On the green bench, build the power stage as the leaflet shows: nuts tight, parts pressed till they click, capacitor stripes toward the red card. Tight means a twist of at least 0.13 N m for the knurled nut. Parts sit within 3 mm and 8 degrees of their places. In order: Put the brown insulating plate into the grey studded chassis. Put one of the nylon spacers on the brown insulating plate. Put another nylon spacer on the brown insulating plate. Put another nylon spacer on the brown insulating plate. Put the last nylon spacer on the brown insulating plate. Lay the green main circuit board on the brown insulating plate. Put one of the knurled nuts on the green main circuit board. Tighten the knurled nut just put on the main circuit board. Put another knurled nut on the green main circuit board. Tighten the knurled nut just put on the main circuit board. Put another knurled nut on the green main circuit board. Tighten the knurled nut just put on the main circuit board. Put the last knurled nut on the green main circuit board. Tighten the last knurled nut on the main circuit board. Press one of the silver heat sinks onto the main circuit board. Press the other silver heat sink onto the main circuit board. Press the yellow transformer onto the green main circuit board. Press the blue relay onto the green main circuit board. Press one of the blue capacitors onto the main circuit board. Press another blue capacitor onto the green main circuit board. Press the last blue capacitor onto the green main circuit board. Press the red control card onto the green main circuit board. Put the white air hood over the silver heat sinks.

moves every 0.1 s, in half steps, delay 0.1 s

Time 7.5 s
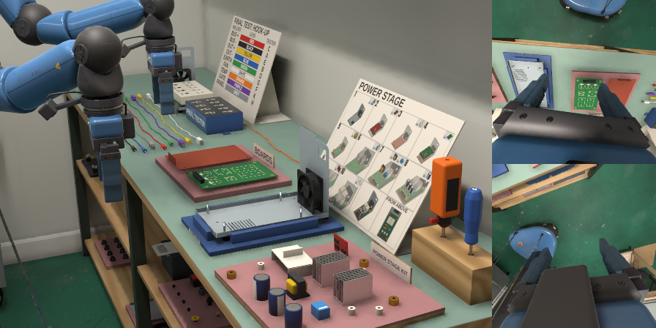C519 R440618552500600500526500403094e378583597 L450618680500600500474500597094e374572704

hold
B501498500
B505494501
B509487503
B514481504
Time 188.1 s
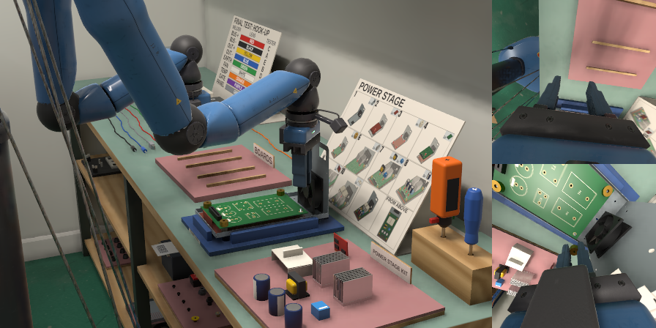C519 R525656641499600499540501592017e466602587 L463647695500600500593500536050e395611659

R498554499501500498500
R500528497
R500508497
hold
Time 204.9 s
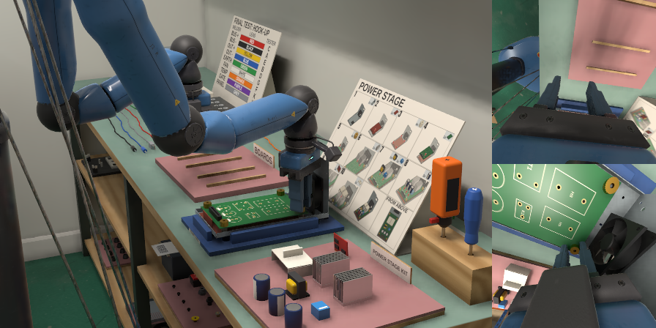C519 R525666640499600499548501588023e466603586 L463647695500600500593500536050e395611659

hold
hold
R500500500500532500500
R500500500500580500500
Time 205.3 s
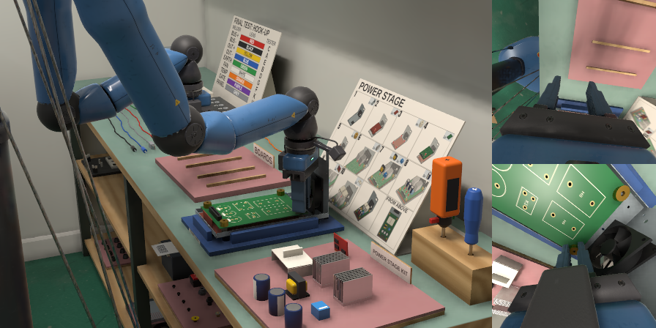C519 R525666640500600500549500587017e466603586 L463647695500600500593500536050e395611659

R500500500500608500500
R500500500500614500500
R500500500500616500500
R500500500500616500500
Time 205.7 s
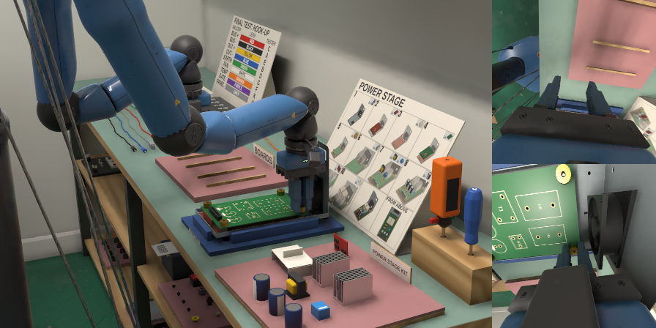C519 R525666640500600500595500532017e466603586 L463647695500600500593500536050e395611659

R500500500500616500500
R500500500500616500500
R500500500500616500500
R500500500500616500500
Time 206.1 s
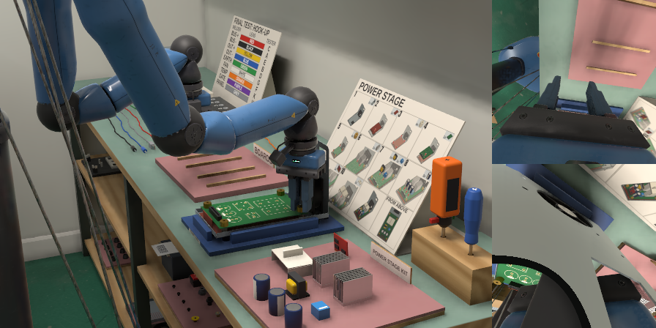C519 R525666640500600500584500446017e466603586 L463647695500600500593500536050e395611659

R500500500500616500500
R500500500500616500500
R500500500500616500500
R500500500499618502500
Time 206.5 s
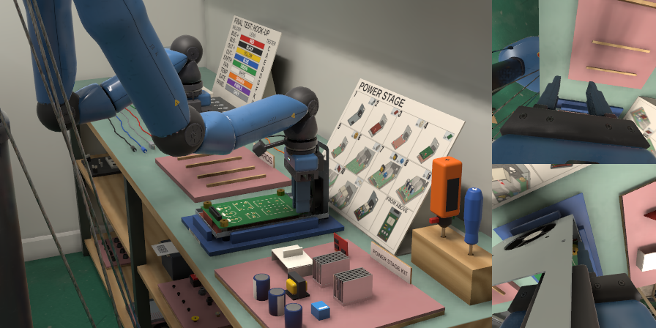C519 R525666640500600500510500401017e466603586 L463647695500600500593500536050e395611659

R500500500499618502500
R500500500500616500500
R500500500498616499500
R500500500498616499500
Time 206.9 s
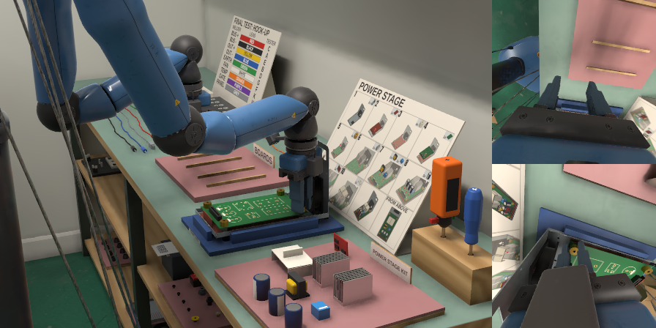C519 R525666640500600500421500439017e466603586 L463647695500600500593500536050e395611659

R500500500500584500500
R500500500500536500500
R500500500500508500500
hold
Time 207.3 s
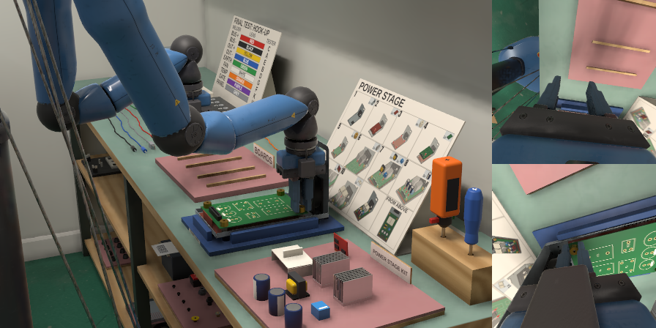C519 R525666640500600500404500473017e466603586 L463647695500600500593500536050e395611659

R500500500500500500510
R500500500500500500506
hold
hold
hold
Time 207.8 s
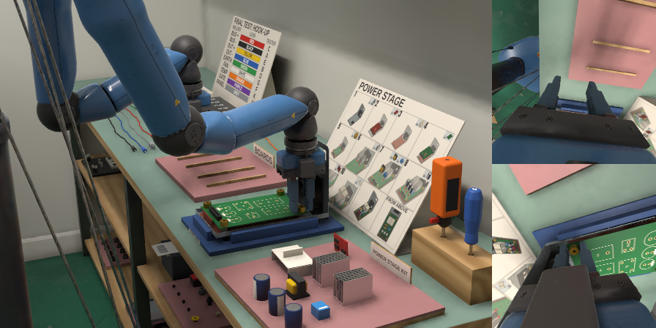C519 R525666640500600500404500473027e466603586 L463647695500600500593500536050e395611659

R497496500500468500500
R496488499500420500500
R495488496500392500500
R497494498500386500500
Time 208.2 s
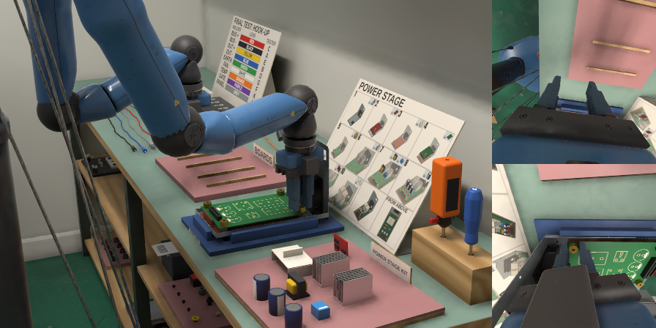C519 R524665640500600500422500438023e466603586 L463647695500600500593500536050e395611659

R500498500500384500500
R500500500500384500500
R500500500500384500500
R500500500499384502500
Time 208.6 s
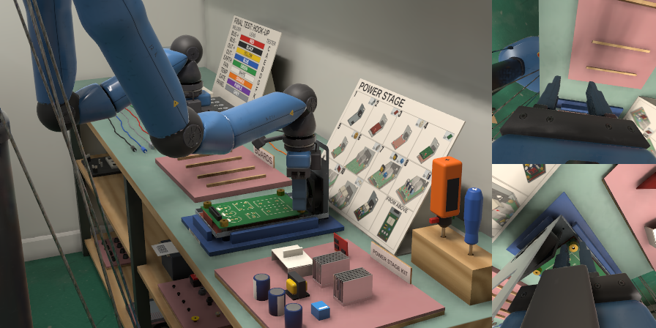C519 R524664640500600500499500400023e465603586 L463647695500600500593500536050e395611659

R500500500499384502500
R500498500500384500500
R500498500500384500500
R500500500500384500500
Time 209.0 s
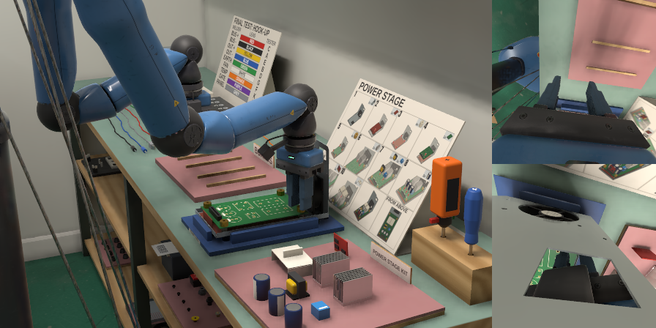C519 R524664640500600500578500437023e465603586 L463647695500600500593500536050e395611659

R500500500502384501500
R498500499500384500500
R500498500500384500500
R499500502500384500500
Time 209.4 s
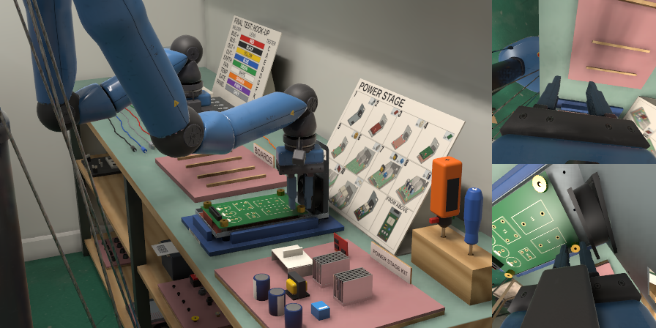C519 R524664640500600500595500532023e466603586 L463647695500600500593500536050e395611659

R500504500500384500500
R503510500500384500486
R504510501500414500500
R502506501500464500500
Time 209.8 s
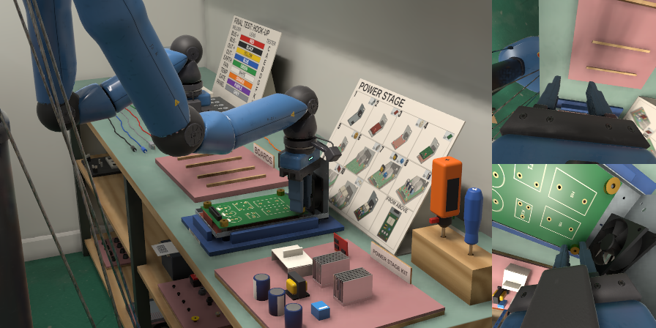C519 R525666640500600499543501590023e466603586 L463647695500600500593500536050e395611659

R502500501
hold
hold
hold
R500498500500530500500
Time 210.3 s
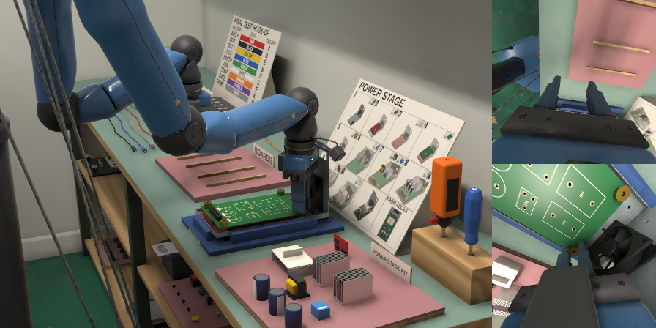C519 R525666640500600500540501592017e466602587 L463647695500600500593500536050e395611659

R500498500500578500500
R500500500500608500500
R500500500500616500500
R500500500500616500500
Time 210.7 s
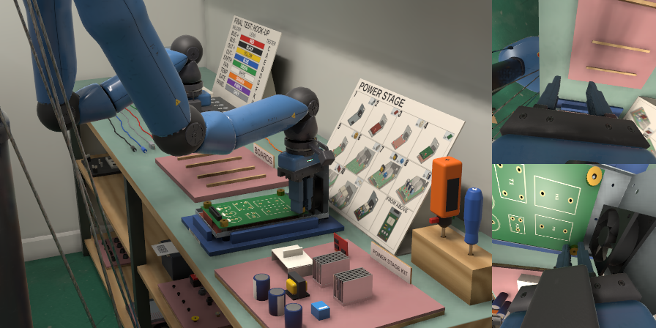C519 R525666640499600500586501552017e466602586 L463647695500600500593500536050e395611659

R500500500500616500500
R500500500500616500500
R500500500498616499500
R500500500498616499500
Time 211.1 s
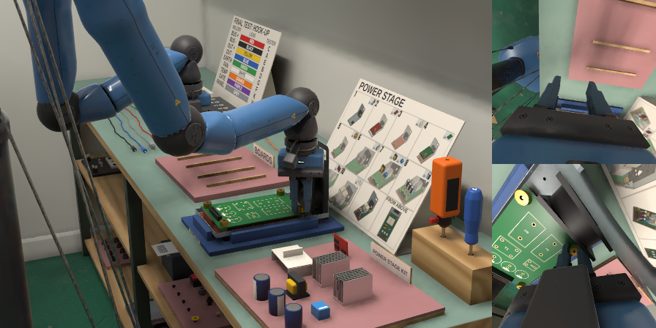C519 R525666640500600500597501476017e466603586 L463647695500600500593500536050e395611659

R500500500500616500500
R500500500500616500500
R500500500500616500500
R500500500500616500500
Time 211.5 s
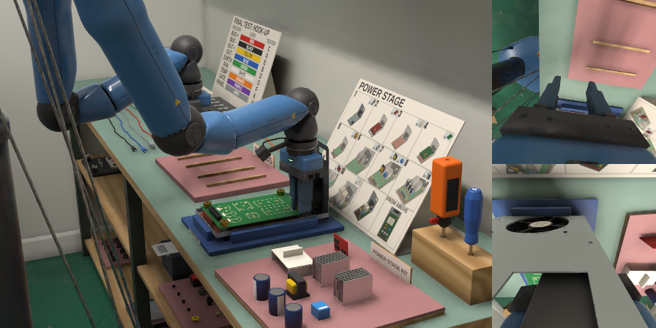C519 R525666640500600500532500405017e466603586 L463647695500600500593500536050e395611659

R500500500500616500500
R500500500500616500500
R500500500500616500500
R499500502500618500500
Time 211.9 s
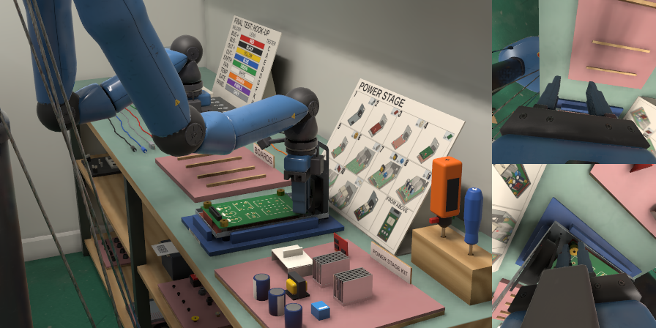C519 R525666640500600500456500410017e466603586 L463647695500600500593500536050e395611659

R499500502500616500500
R499500502500584500500
R500500500500538500500
hold
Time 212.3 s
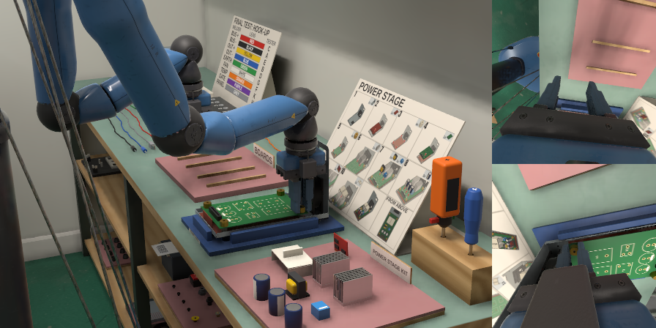C519 R525666640500600500405500469017e466603586 L463647695500600500593500536050e395611659

hold
R499500502500498500510
R499500502500498500507
R499500502500500500500
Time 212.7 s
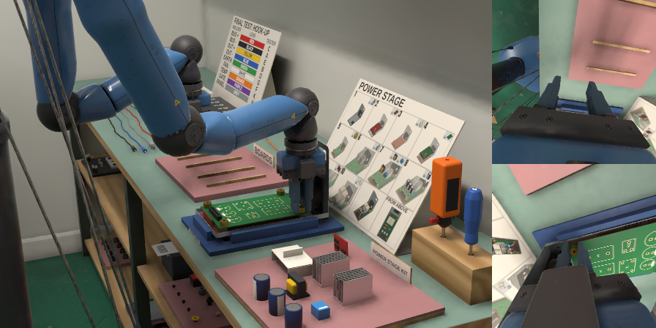C519 R525666640500600500404500473017e466603586 L463647695500600500593500536050e395611659

hold
hold
R498494499500468500500
R497486498500420500500
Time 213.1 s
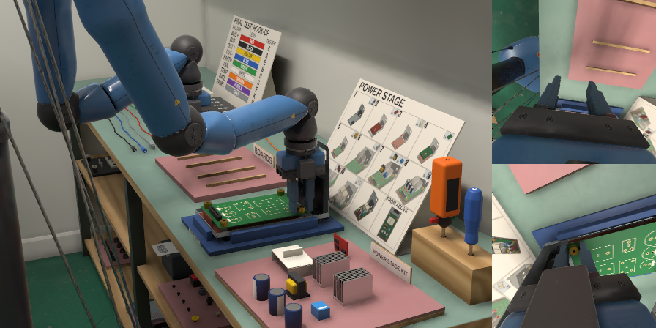C519 R525666640500600500404500473024e466603586 L463647695500600500593500536050e395611659

R497488498500392500500
R497496498500386500500
R498498499500384500500
R500498500500384500500
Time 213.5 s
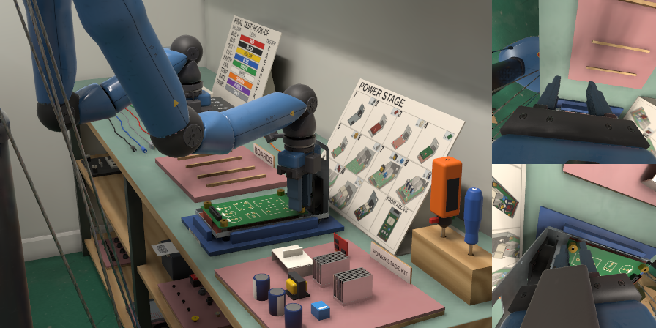C519 R524664640500600500446500416024e465603586 L463647695500600500593500536050e395611659

R500500500500384500500
R500500500500384500500
R500500500500384500500
R500500500500384500500
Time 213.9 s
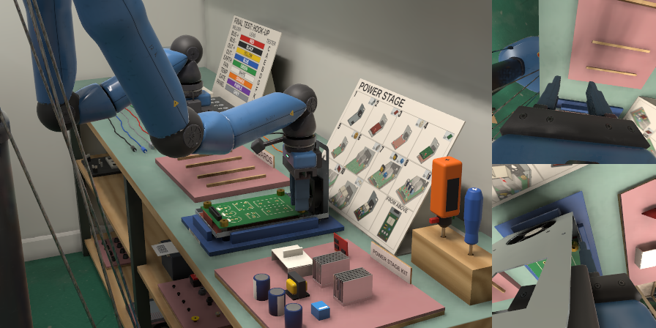C519 R524664640500600500543500410024e465603586 L463647695500600500593500536050e395611659

R500500500500384500500
R500498500500384500500
R500498500500384500500
R500500500500384500500
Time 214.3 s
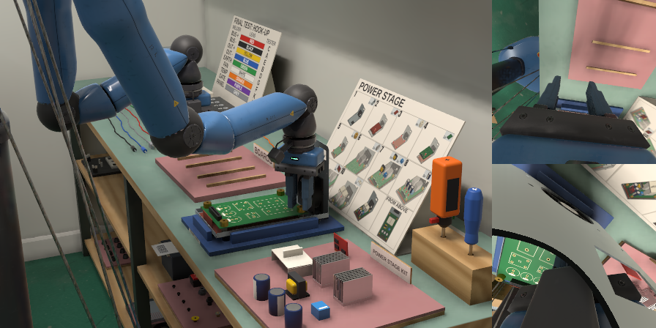C519 R524664640500600500594500466024e465603586 L463647695500600500593500536050e395611659

R500500500500384500500
R500500500500384500500
R500504500500384500500
R503510502500384500486
